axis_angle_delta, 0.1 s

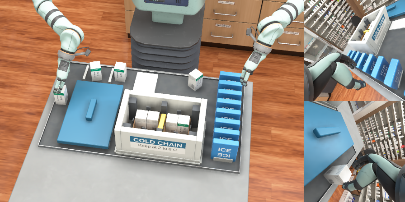R 506 -361 102, 1 -34 -94, 100 3 0, 52, tips 13 7 105, 18 72 106, 3 71 106. L 449 355 201, -1 0 -100, -91 42 0, 48, tips 13 -9 105, 18 -69 106, 4 -70 106. Base. Camera 1768 199 1579, -64 -10 -76, -15 99 0

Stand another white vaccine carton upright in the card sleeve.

right position: 0.1 0.0 -1.5; rotation: 0.60 -0.38 0.70 0.6; gripper: 5.3; thumb: 0.0 0.0 0.0; index: 0.0 0.0 0.0; middle: 0.0 0.0 0.0
left position: 0.0 0.0 0.0; thumb: 0.0 0.0 0.0; index: 0.0 0.0 0.0; middle: 0.0 0.0 0.0
base: 0.0 0.0 0.0
